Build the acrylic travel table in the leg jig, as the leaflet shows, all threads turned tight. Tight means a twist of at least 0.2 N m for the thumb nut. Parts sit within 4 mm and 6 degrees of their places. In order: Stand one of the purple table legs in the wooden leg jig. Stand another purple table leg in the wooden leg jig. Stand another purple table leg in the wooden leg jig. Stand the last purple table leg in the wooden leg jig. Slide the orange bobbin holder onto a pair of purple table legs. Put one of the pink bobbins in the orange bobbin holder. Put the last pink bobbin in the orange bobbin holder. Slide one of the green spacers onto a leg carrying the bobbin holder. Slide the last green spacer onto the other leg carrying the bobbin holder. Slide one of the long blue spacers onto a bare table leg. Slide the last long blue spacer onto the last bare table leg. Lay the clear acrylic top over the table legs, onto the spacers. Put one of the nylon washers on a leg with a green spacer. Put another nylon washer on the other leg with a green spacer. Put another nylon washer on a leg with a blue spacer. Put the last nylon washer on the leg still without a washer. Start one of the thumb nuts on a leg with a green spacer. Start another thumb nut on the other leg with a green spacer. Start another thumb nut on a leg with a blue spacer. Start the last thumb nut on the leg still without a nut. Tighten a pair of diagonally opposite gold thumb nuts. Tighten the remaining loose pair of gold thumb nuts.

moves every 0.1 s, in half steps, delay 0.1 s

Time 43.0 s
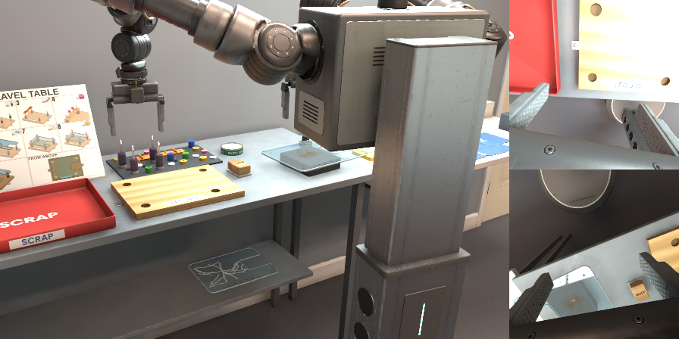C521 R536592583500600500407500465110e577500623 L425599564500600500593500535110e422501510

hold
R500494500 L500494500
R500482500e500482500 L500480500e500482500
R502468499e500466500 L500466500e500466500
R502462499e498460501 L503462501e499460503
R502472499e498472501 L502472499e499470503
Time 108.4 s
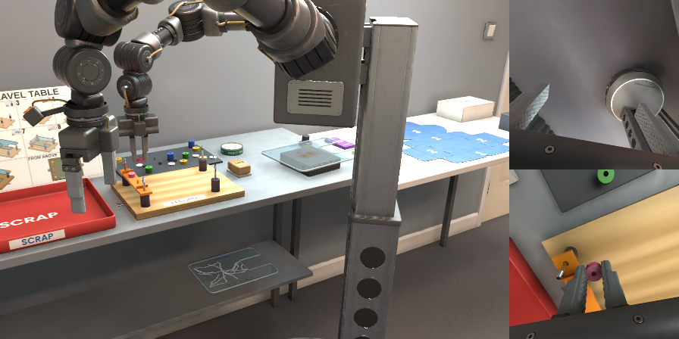C521 R419630593500600500592500538019e450536640 L433592448500600500516500599110e479494419

R510498430498488501500
R513500409498482501500
R513500406500480500500
R511500421500484500500
R507506448500490500500
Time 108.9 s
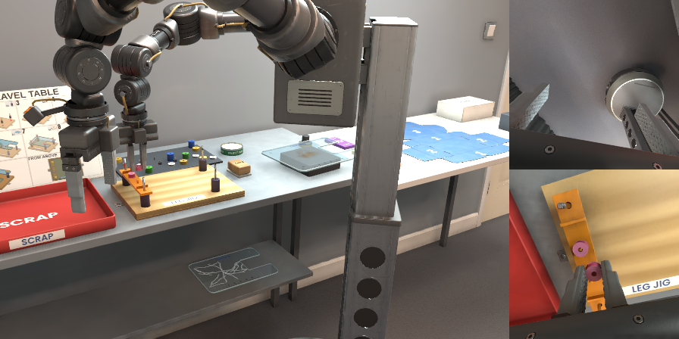C521 R422630572500600500586500551019e449536621 L433592448500600500516500599110e479494419

R503512472500494500500
R501510490500496500500
R501504497
hold
hold
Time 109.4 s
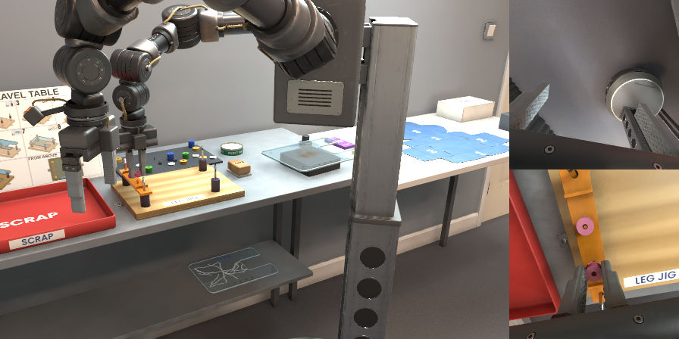C521 R422631569500600500585500553019e449538617 L433592449500600500516500599110e479494419

R502506499
R500512500
R500516500
R500518500
R500518500
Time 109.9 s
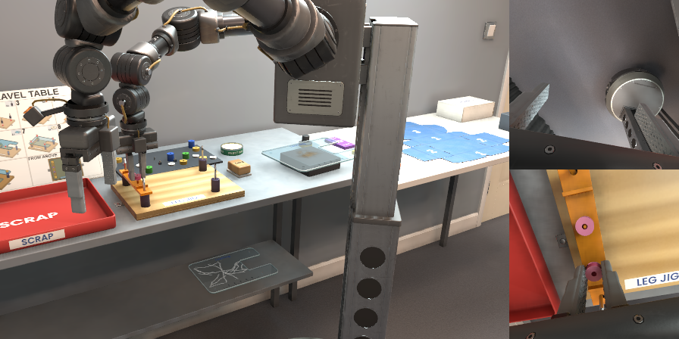C521 R422634568500600500585500553019e449539617 L433592449500600500516500599110e479494419

R500518500
hold
hold
R501500502
hold
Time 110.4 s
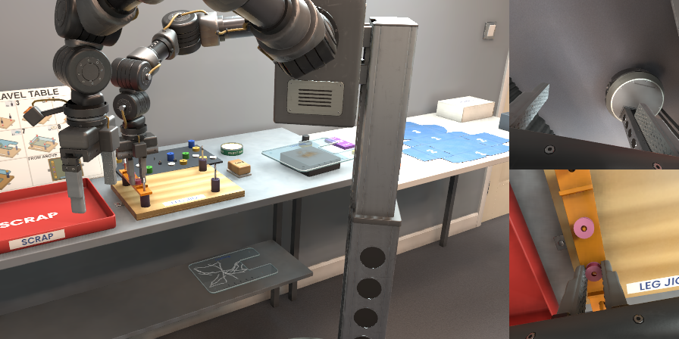C521 R422637568500600500585500553019e449541616 L433592449500600500516500599110e479494419

hold
R500500500500500500510
hold
hold
hold
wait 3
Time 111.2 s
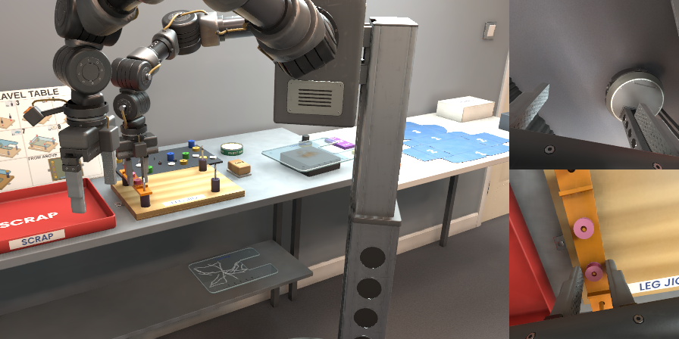C521 R422637568500600500585500553029e449541616 L433592449500600500516500599110e479494419

hold
R500478504
R499458510e498464516
R498460530500500500503
R499478553
R496492583
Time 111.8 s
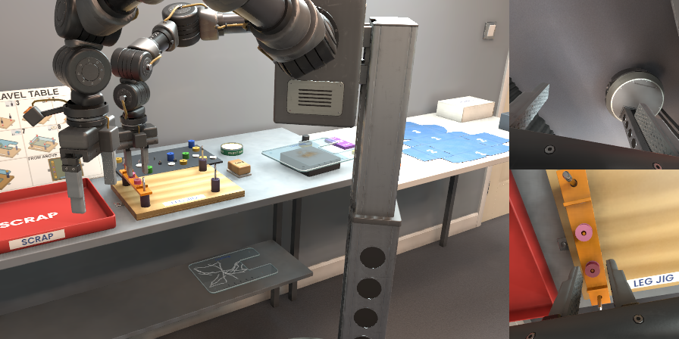C521 R422630574500600500585500553032e449536622 L433592448500600500516500599110e479494419

R493496600
R493502590
R497504569
R499508553
R497512552
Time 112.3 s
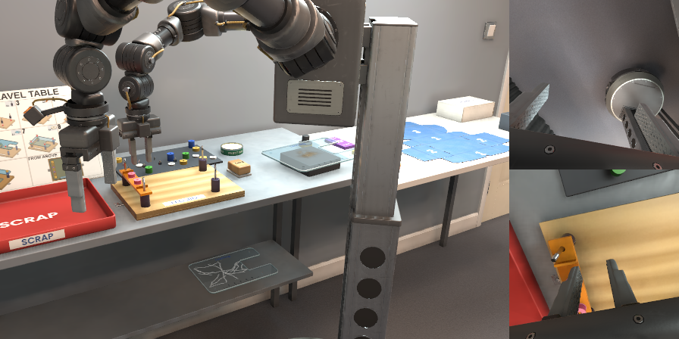C521 R420630594500600500584500554032e450535639 L433592449500600500516500599110e479494419

R497524569e514508551
R495538591e517512560
R493546607
R493544604
R494536587
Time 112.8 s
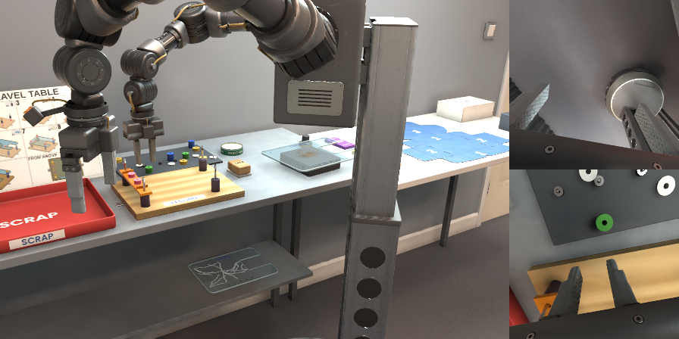C521 R419639615500600500584500553032e454539654 L433592449500600500516500599110e479494419

R497526562
R499512532
R500504512
hold
hold
R500500500
